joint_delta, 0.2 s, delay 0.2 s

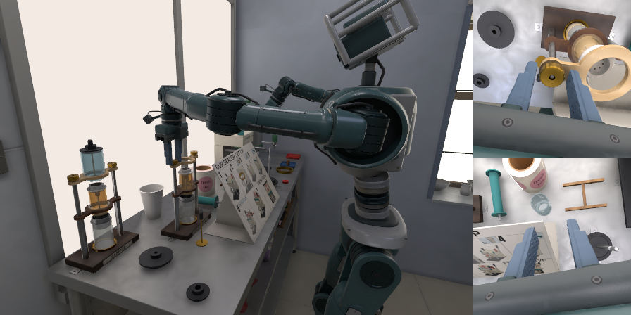R joints 123 80 -102 127 -97 77 42, 441 -318 356, 57 5 -82, 10 -100 1, 35. L joints 97 21 -89 57 -87 96 30, 599 164 279, 1 0 -100, -10 -100 0, 36. Torso joints 493. Base. Camera 113 872 508, 34 -91 -26, -94 -35 0

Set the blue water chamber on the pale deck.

R451463499410575408282500 L532524511534507522515499 B500500500
